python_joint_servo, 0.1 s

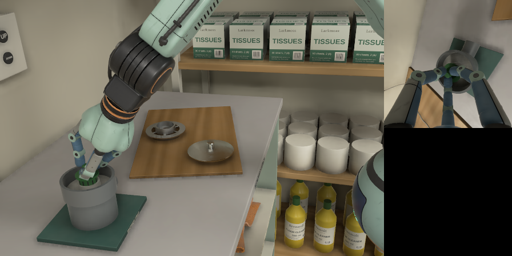R joints -33 31 100 -62 28 -89, 569 260 124, 59 -7 -81, -80 9 -59, 9, tips 0 -12 146, 11 6 146, -11 6 145. Torso joints 299. Base. Camera 149 811 493, 32 -85 -42, -94 -33 -6
arm.servo_j([-0.573, 0.538, 1.739, -1.087, 0.496, -1.559])
arm.gripper.move(0.009)
arm.move_thumb(0.000, -0.012, 0.146)
arm.move_index(0.011, 0.006, 0.146)
arm.move_middle(-0.011, 0.006, 0.145)
torso.move(0.299)
base.move(0.000, 0.000, 0.000)

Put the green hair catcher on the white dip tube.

arm.servo_j([-0.572, 0.559, 1.745, -1.132, 0.483, -1.509])
arm.gripper.move(0.000)
arm.move_thumb(0.000, -0.003, 0.142)
arm.move_index(0.000, -0.001, 0.139)
arm.move_middle(0.000, -0.001, 0.139)
